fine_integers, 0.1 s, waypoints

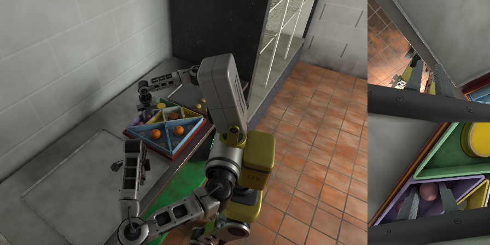R 542 -288 31, 0 0 -100, -81 -58 0, 38. L 369 170 132, 0 0 -100, 43 -90 0, 22. Base. Camera 23 664 1031, 22 -68 -70, -96 -29 -1
54196,-28835,3119,27926,-14301,-15,3757,36922,17018,13152,30644,6845,-43,2164,0,0,0

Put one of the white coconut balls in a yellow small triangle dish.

54196,-28833,3782,27934,-14305,-16,3757,36841,17064,13161,30644,6845,-42,2164,-1,1,6
